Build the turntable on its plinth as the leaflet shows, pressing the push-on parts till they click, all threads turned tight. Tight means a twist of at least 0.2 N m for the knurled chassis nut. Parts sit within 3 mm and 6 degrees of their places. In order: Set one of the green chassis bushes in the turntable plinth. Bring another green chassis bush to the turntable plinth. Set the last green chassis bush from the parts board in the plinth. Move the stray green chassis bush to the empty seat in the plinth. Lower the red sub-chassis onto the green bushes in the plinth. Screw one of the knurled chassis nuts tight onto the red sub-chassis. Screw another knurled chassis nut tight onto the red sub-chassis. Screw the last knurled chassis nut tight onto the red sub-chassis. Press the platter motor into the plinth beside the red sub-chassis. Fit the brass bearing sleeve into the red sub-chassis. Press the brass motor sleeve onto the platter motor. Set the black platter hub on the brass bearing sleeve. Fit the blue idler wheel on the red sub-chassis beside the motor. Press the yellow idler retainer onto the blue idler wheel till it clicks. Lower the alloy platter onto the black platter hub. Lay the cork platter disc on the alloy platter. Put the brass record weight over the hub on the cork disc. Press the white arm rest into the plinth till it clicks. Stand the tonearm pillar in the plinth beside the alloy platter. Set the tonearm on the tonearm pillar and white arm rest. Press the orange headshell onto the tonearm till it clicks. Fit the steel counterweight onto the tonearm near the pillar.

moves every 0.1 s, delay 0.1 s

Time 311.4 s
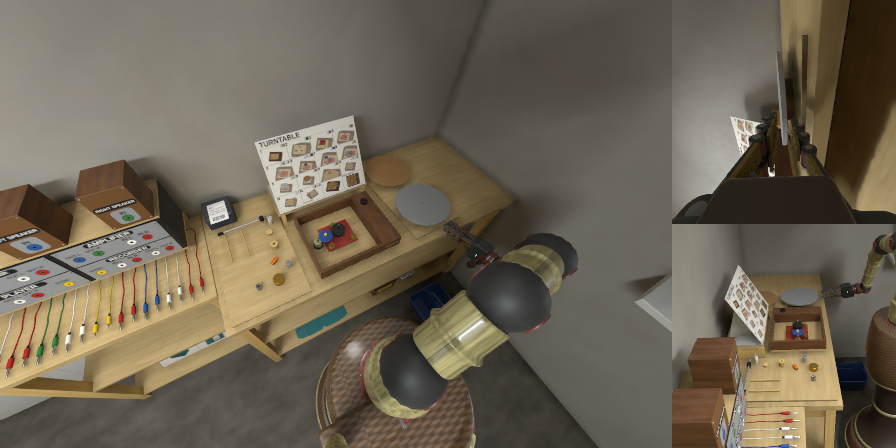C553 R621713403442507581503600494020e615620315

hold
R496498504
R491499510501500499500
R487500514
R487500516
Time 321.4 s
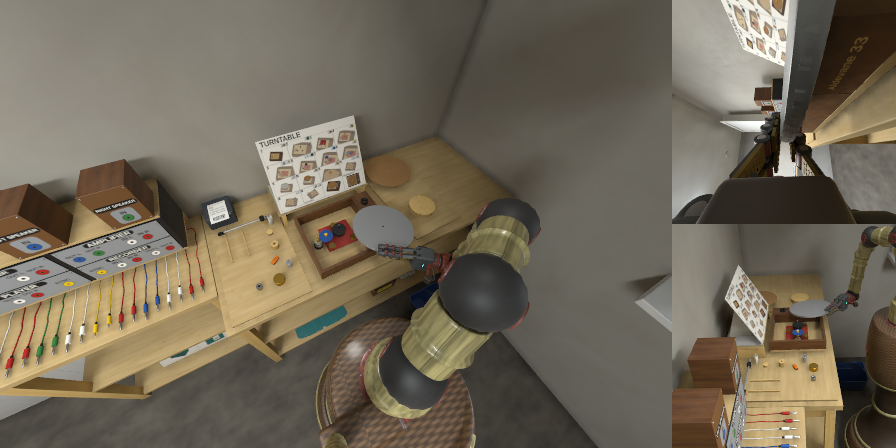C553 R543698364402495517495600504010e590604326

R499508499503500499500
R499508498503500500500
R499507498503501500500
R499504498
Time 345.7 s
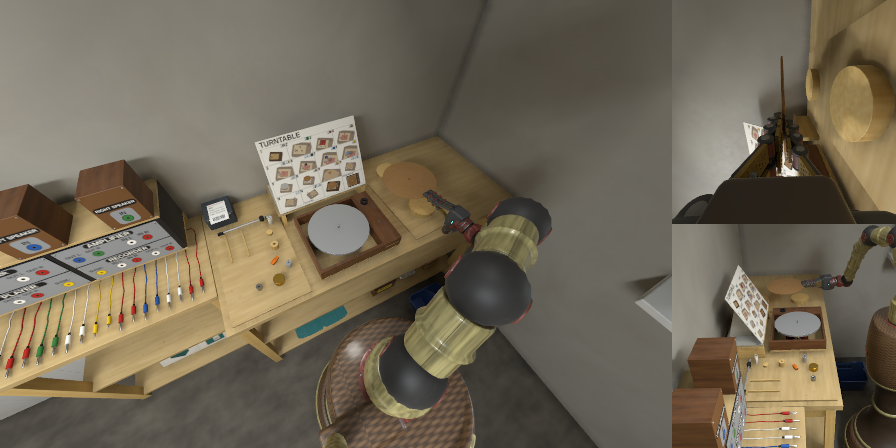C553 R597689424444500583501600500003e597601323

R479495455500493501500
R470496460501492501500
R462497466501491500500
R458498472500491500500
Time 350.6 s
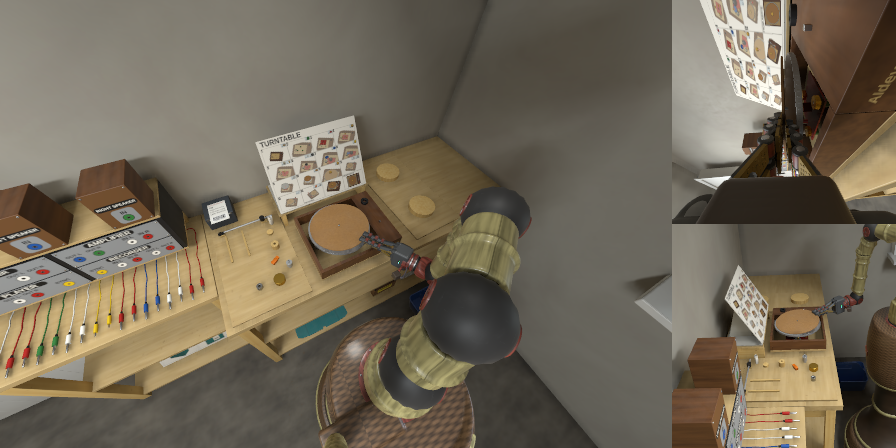C553 R528695378417507555506600497004e574589320

hold
hold
R501498497499500499500
R504498495498500497500
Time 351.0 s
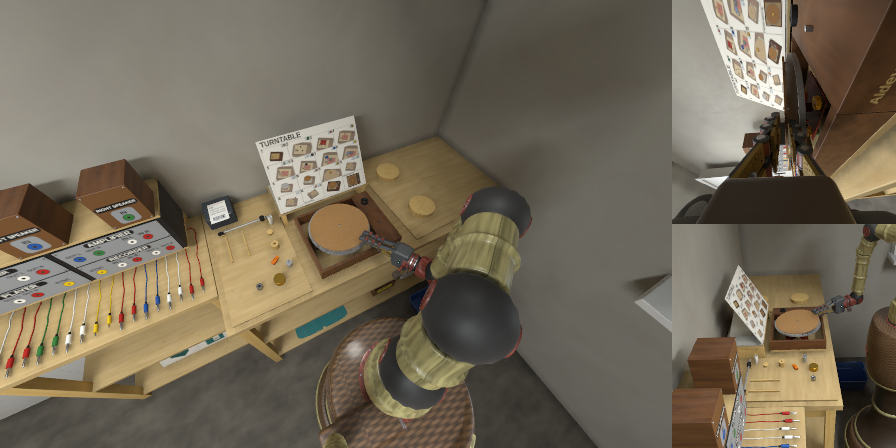C553 R528695378417507555506600496012e574588320

R506498494497500495500
R507498494496500495500
R507497494497500495500
R508497493498500496500
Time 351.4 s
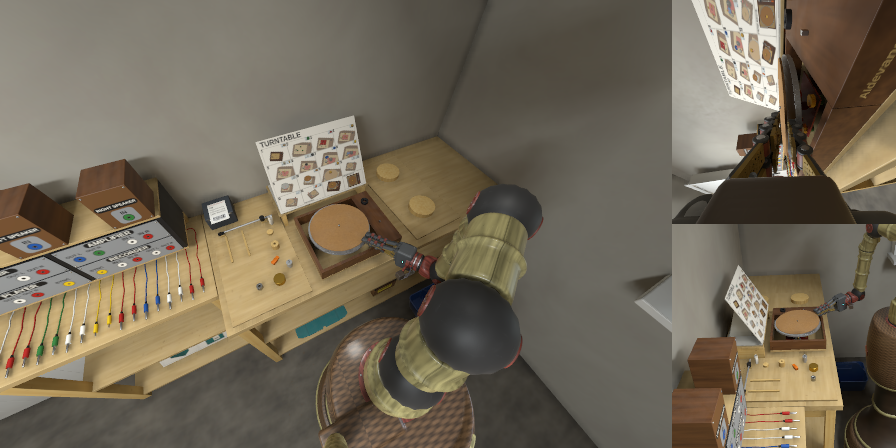C553 R531695376418516555513599492012e574583316

R513495490498500497500
R517493487498499498500
R512494491
hold
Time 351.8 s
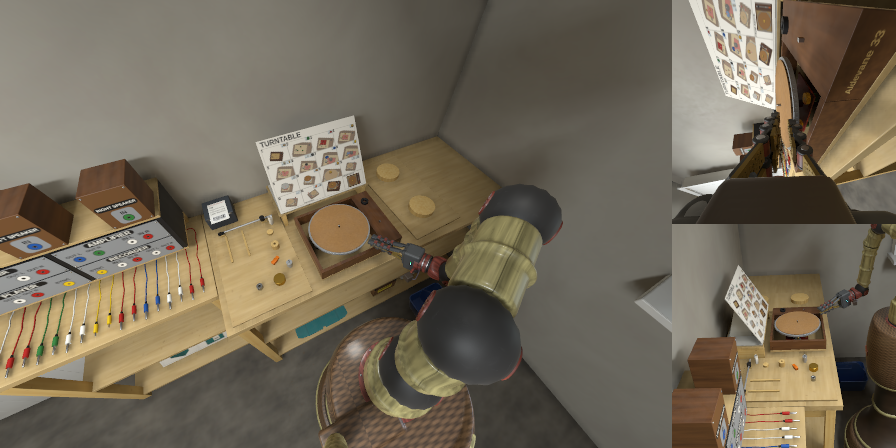C553 R537693372418520554517598489012e577579312

R499499499
hold
hold
hold
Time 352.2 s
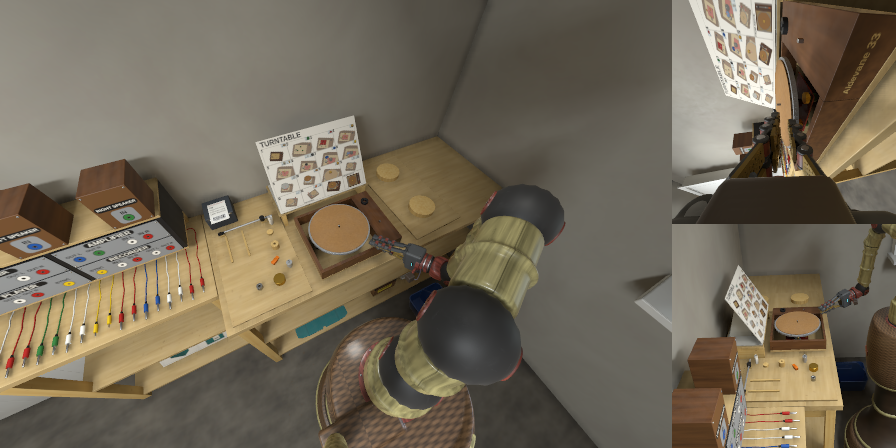C553 R537693372418520554517598489012e577579312

R500487497500500496540
R497476495499500492540
R484469491498498486540
R469471487496496480540
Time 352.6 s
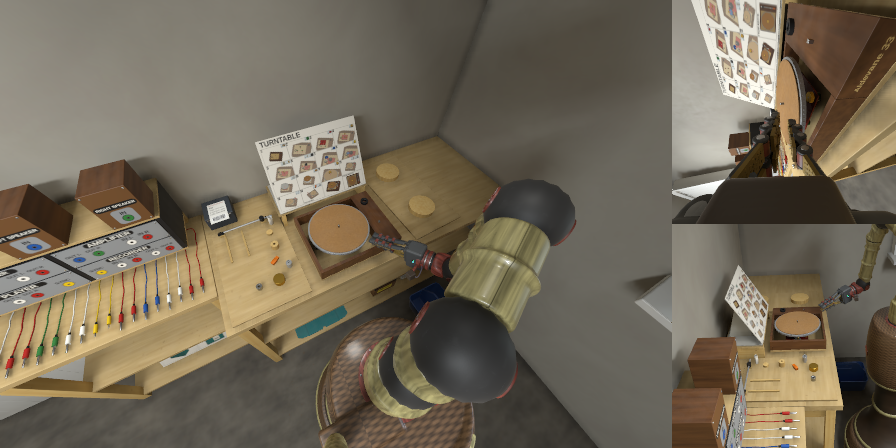C553 R534685370421530553528595488013e567567303

R459480486495495476540
R455491486495494474540
R457497487494493475500
R461499488494493477500
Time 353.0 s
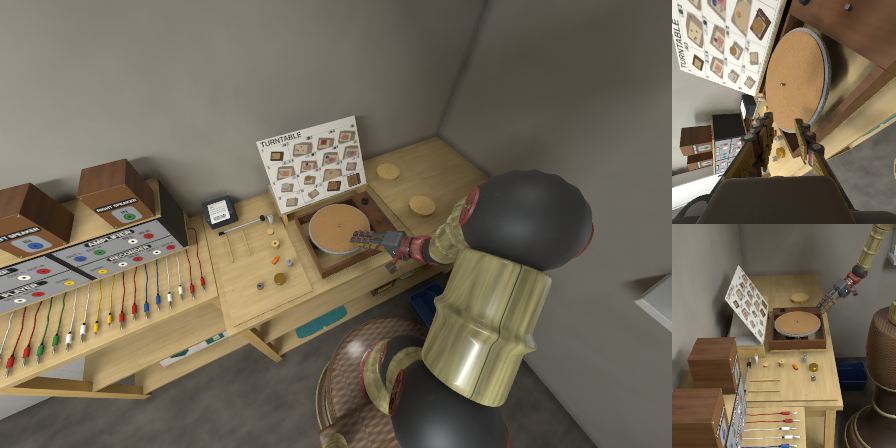C553 R517680365435562544562577485043e546548284

R464500489494492478500
R464500489493492479500
R464499489493492480500
R465499490493491481500
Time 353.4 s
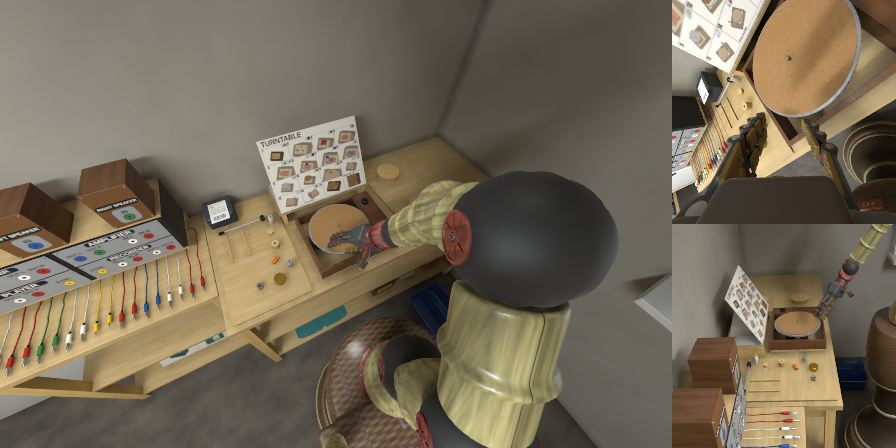C553 R500681360455584530585550487058e537539278

R469499492493492484500
R473499493494493487500
R474498493494493488500
R472497491493493488500
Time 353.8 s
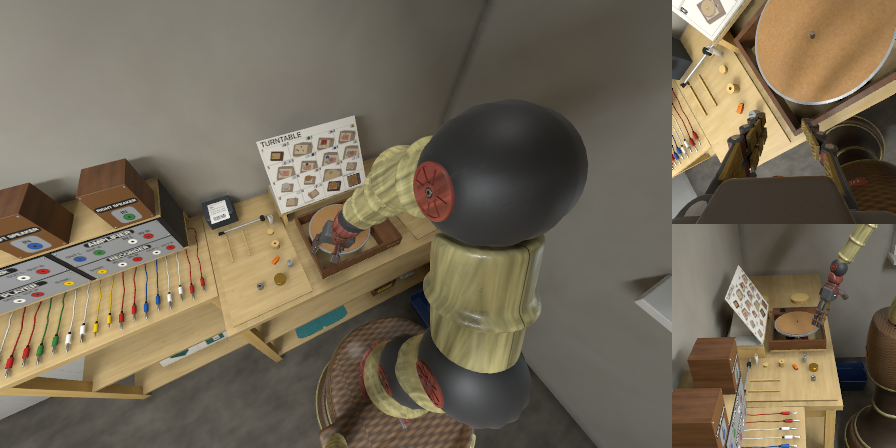C553 R487681356473595518596528493058e529531287

R467498490492493487500
R464498490492493486500
R459499490493492486500
R454500488494491489500
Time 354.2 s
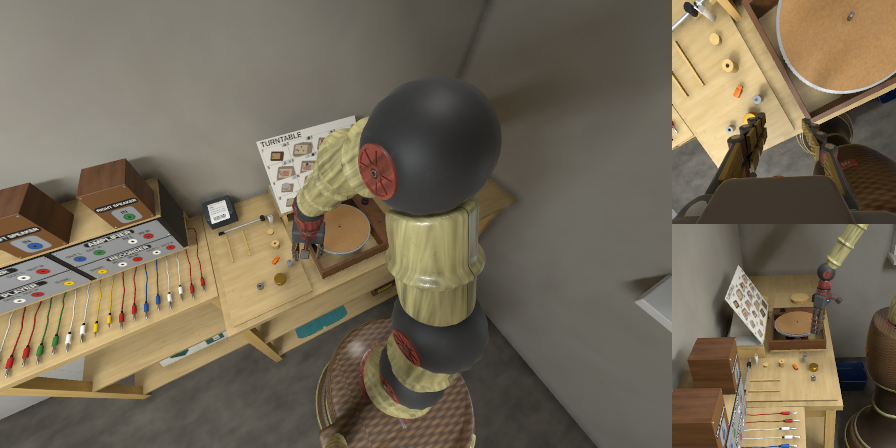C553 R471681352494600505600506502058e516533294

R452505487495490493500
R453510488497488497500
R461520490499486500500
R471530492499484502500
